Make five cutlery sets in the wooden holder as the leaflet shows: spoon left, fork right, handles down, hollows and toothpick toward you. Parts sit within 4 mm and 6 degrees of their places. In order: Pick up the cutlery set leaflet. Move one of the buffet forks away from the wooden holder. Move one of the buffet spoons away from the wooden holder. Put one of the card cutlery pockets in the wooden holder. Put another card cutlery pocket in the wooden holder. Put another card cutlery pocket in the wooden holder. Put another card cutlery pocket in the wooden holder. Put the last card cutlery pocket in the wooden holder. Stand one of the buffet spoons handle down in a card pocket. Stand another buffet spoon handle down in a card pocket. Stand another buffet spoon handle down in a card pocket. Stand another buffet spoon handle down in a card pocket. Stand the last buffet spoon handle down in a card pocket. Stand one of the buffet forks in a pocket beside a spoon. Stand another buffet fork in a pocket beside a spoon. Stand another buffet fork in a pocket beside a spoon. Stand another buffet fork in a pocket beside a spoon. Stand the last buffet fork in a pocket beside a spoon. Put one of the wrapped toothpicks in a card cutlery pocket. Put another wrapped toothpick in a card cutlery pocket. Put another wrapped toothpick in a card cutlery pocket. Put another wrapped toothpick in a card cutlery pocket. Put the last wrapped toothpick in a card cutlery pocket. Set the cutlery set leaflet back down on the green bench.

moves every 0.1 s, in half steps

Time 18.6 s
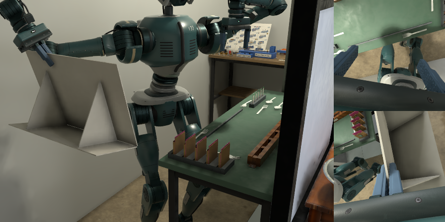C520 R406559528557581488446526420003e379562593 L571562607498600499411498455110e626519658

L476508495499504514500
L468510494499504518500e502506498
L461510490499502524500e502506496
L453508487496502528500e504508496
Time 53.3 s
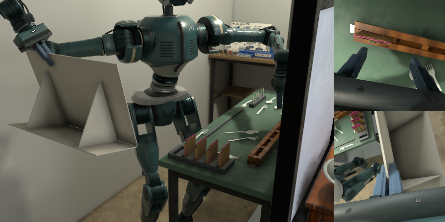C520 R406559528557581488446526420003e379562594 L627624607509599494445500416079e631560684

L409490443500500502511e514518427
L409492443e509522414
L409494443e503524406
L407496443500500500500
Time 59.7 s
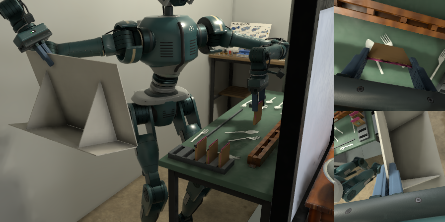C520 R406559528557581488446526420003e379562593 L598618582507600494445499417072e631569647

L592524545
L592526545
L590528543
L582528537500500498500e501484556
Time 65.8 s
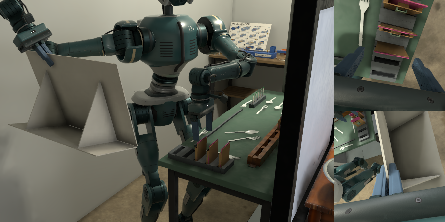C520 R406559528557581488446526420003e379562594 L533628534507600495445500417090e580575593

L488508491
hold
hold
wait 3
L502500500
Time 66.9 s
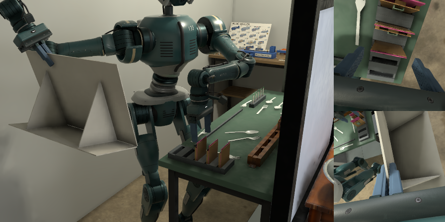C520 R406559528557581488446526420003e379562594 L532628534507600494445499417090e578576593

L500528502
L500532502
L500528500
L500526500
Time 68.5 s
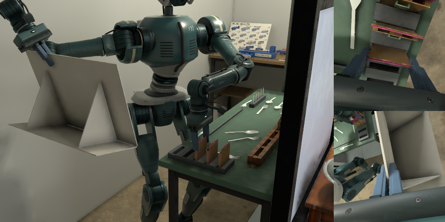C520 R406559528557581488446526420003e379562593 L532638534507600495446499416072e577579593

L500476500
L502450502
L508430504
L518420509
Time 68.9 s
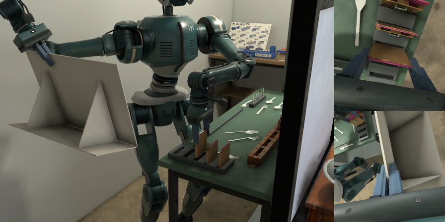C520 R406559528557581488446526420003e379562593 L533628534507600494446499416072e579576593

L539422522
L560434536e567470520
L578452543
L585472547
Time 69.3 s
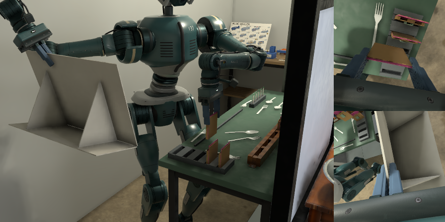C520 R406559528557581488446526420003e379562593 L545614541507600494445499416072e593570597

L589488551
L591496551
L591504551
L591510549e566500568
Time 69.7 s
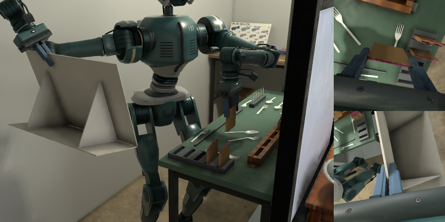C520 R406559528557581488446526420003e379562593 L564612552507600494445499416072e609571610

L589516549e562498572
L589518549
L589522549
L589524547
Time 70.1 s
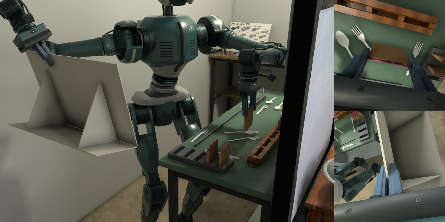C520 R406559528557581488446526420003e379562593 L584616562507600494445499416072e622571626

L590528545500500498500
L588528543
L586532541
L580534537
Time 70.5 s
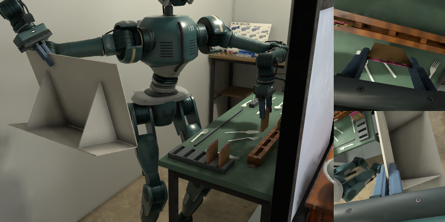C520 R406559528557581488446526420003e379562593 L603623572508600494445499416072e629572643

L565530524
L543524511
L522512503
L508504502e502492502
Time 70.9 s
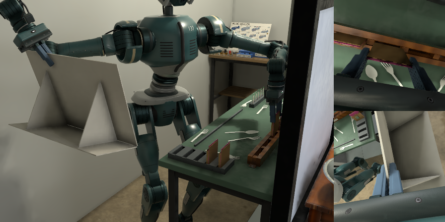C520 R406559528557581488446526420003e379562593 L613628575508600494445499416072e631573650

hold
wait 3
L498500500
hold
hold
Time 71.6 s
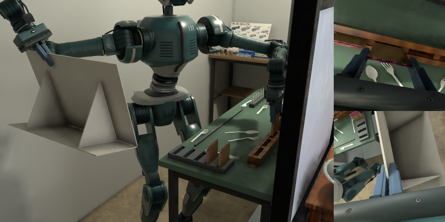C520 R406559528557581488446526420003e379562594 L613628575508600494445500416072e631572650

hold
L500502500502500498500
L498506498504500496500
L498508498
L500510500504500498500
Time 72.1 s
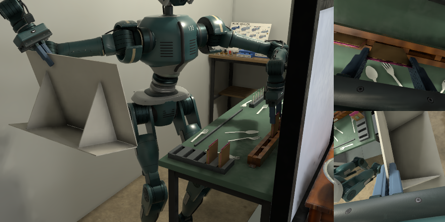C520 R406559528557581488446526420003e379562594 L613629575510599496445502416072e630572648

L500512500502500500500
L500512498
L500512500496500502500
L500512502496500504500
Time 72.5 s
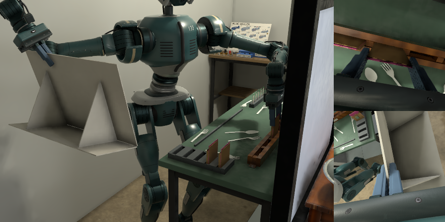C520 R406559528557581488446526420003e379562594 L613631574509599496445502416072e630573648

L502514502496500502500
L502518502
L502520502
L502520500
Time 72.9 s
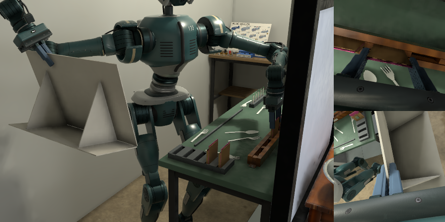C520 R406559528557581488446526420003e379562594 L613635575509599494445500416072e630574649

L500512500
hold
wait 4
L502500500
hold
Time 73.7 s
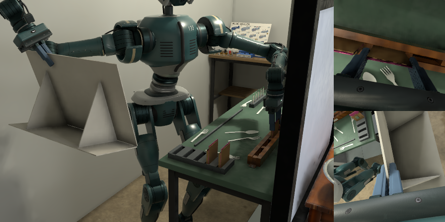C520 R406559528557581488446526420003e379562594 L613637575509599494445500416072e630575649

hold
L500500500500500500510
L500500500500500500507
hold
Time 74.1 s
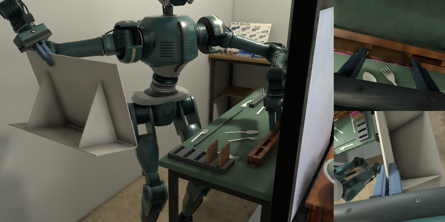C520 R406559528557581488446526420003e379562594 L613637575509599495445500416079e630575649

hold
L500496500
L500480500
L500462500
L492452496
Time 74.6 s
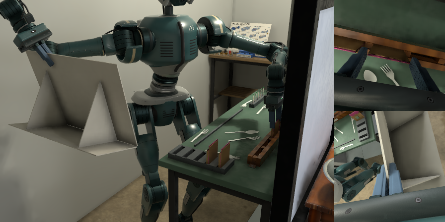C520 R406559528557581488446526420003e379562594 L613632575509599494445500416079e630574649

L479450487
L452460467
L429472452
L417482443e473502418
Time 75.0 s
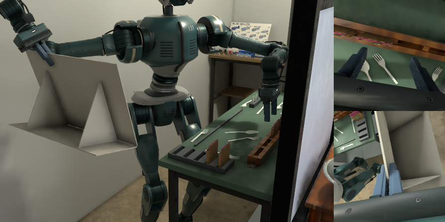C520 R406559528557581488446526420003e379562594 L603624568509599494445500416079e628573640

L413488441500500502511e465500414
L413492441
L413496441
L413500443
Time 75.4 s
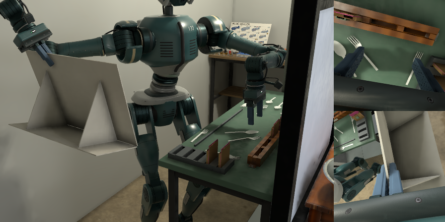C520 R406559528557581488446526420003e379562593 L585622556508600495445500416090e619574622

L411500441
L413502441
L413504443e432496432
L413508443
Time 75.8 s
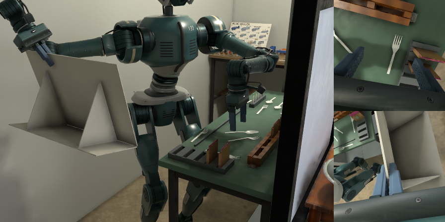C520 R406559528557581488446526420003e379562593 L565622543508600495446500416090e605574606

L415508441
L417514443
L423516447
L440520460
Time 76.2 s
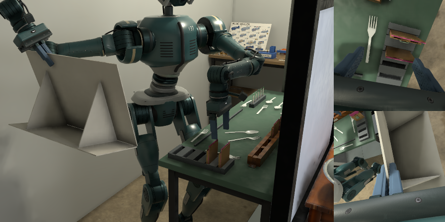C520 R406559528557581488446526420003e379562593 L547625531508600495446500416090e586574595

L461522476
L483516487
hold
hold
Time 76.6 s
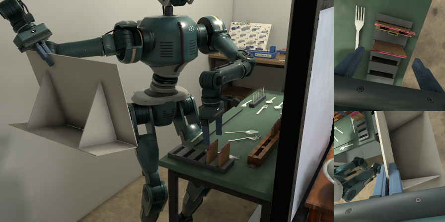C520 R406559528557581488446526420003e379562593 L542628527508600495446500416090e579575593

hold
L500514500500500502491
L500528502
L500532502
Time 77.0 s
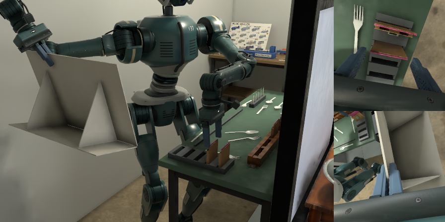C520 R406559528557581488446526420003e379562593 L542631527507600495445499416081e579577593

L500528500e498506502
L498526500
L500522500
L500514500
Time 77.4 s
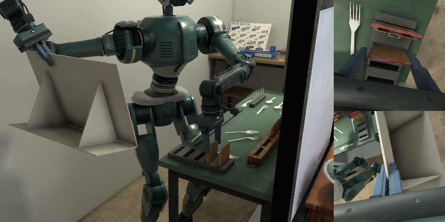C520 R406559528557581488446526420003e379562593 L542637527507600495445499416081e578578593

L500504500
hold
L500500502500502500487
hold
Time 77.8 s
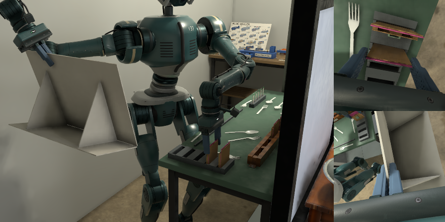C520 R406559528557581488446526420003e379562593 L542637527507600495445499417073e578579593

hold
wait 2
L500500500500498500495
hold
hold
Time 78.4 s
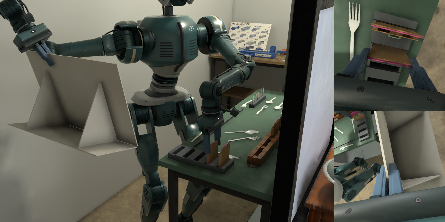C520 R406559528557581488446526420003e379562593 L542637527507600495445499416072e578579594

L500476500
L502452500
L506430502
L514420509
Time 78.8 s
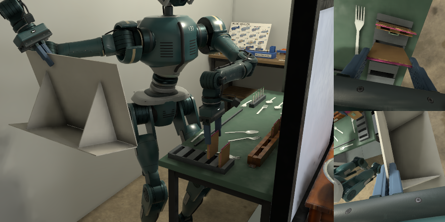C520 R406559528557581488446526420003e379562593 L543626528507600494445499416072e580575593

L533418518
L552428529e561468520
L572450540e574480532
L583474547e580490543
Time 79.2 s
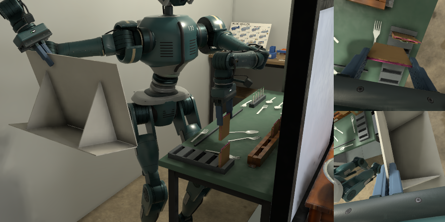C520 R406559528557581488446526420003e379562593 L555613535507600494445499416072e593569597

L587496549
L589508549
L589518547
L589526547500502498500
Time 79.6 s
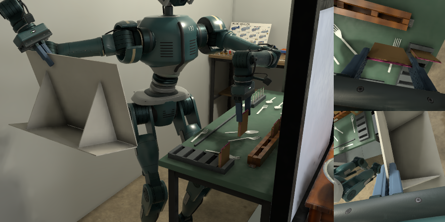C520 R406559528557581488446526420003e379562593 L574615545507600494445499416072e609571609

L588532545
L586536543
L582540537
L576540530e531504552
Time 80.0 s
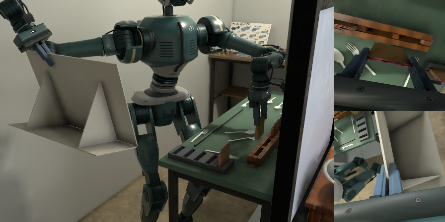C520 R406559528557581488446526420003e379562593 L593623554507600494444499417072e620574623

L559536519
L541528510
L522516503
L508504500
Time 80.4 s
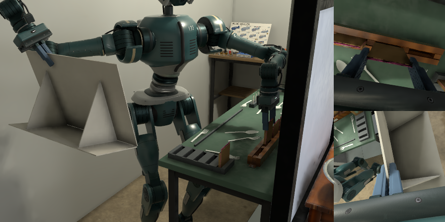C520 R406559528557581488446526420003e379562594 L600628556508600494444499417072e623575629

L500500500
hold
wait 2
L500502500502500498500
L498504498504500498500
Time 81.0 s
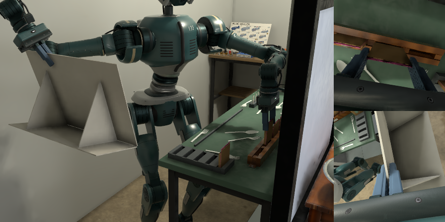C520 R406559528557581488446526420003e379561594 L600628556508600495445501417072e622575629

L498508498506500498500
L500510500
L500512500
L500512500498500500500
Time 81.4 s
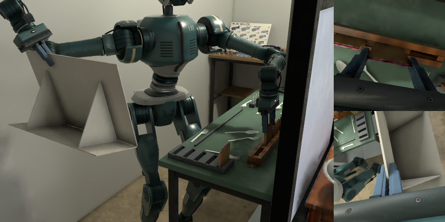C520 R406559528557581488446526420003e379561594 L600630555509600497445503417072e621576627

L500512500496500502500
L500512502
L502514502498500502500
L502518502498500502500
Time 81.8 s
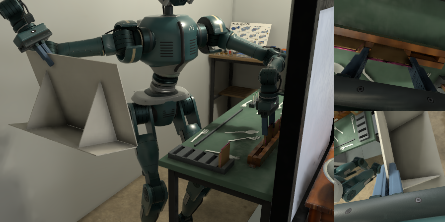C520 R406559528557581488446526420003e379561594 L600633556508600495445500417072e622577628

L502520500
L500518500
L500512500
hold
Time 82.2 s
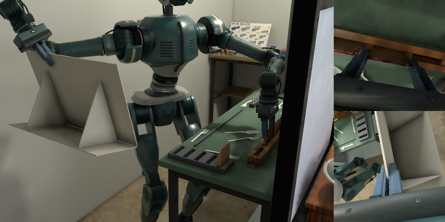C520 R406559528557581488446526420003e379561594 L601637556507600495445500417072e621579629

hold
hold
L500500500500500500510
L500500500500500500507
hold
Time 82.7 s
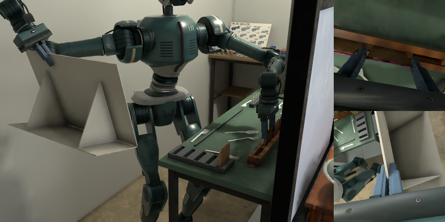C520 R406559528557581488446526420003e379561594 L601637556507600495445500417079e621579629

hold
L500488502
L500470502
L496456498
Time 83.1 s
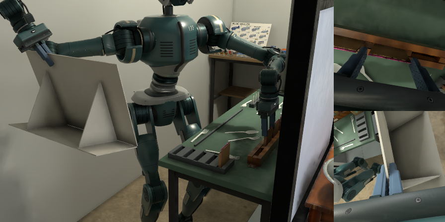C520 R406559528557581488446526420003e379561594 L600632556507600495444500417079e622578629

L490448491
L473452478
L446464461e475484448
L425476446e458490431
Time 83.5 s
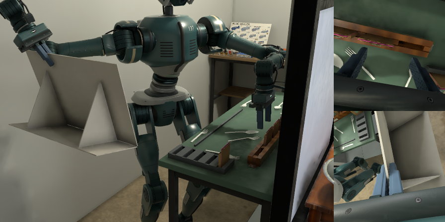C520 R406559528557581488446526420003e379562594 L592623550507600495445500417079e619574623

L419484441e448494429
L417492441500498500511e440496430
L417498441e434496432
L417502439498500500500e428498436
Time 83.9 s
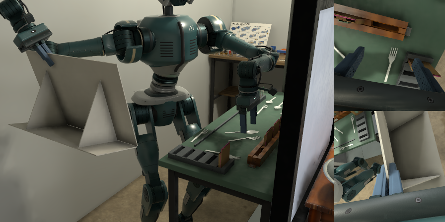C520 R406559528557581488446526420003e379562594 L574622537507600495445500416090e606573607

L415506439e421498439
L419510441e417496445
L423516443e413496451
L437522454
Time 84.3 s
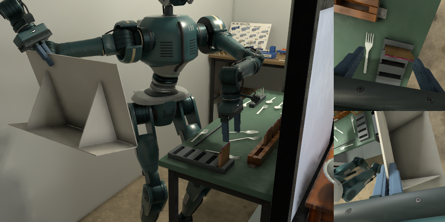C520 R406559528557581488446526420003e379562594 L556625524507600495445500416090e588572595

L456526469
L477522483
L490510493
hold
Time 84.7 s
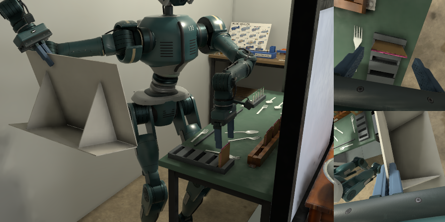C520 R406559528557581488446526420003e379562594 L552628521507600495445500416090e579573592

hold
hold
L500514500500500500491
L500526500
L500530500
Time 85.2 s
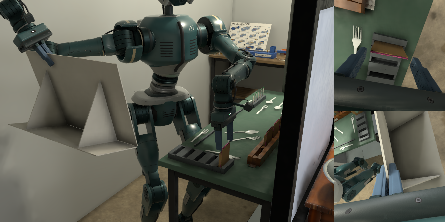C520 R406559528557581488446526420003e379562594 L552631521507600495445500416081e578574592

L500528500
L500526500
L500522500
L500514500
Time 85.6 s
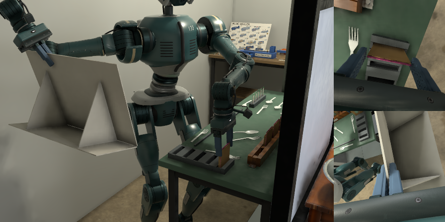C520 R406559528557581488446526420003e379562594 L552637521507600495445500416081e577577593

hold
hold
L500500500500500500487
hold
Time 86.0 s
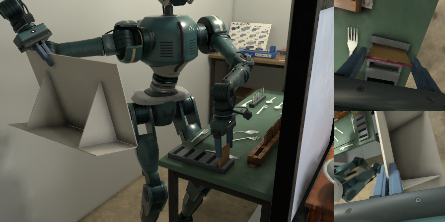C520 R406559528557581488446526420003e379562594 L552637521507600495445500416079e577577593

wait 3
L500500500500500500495
hold
hold
L500474500
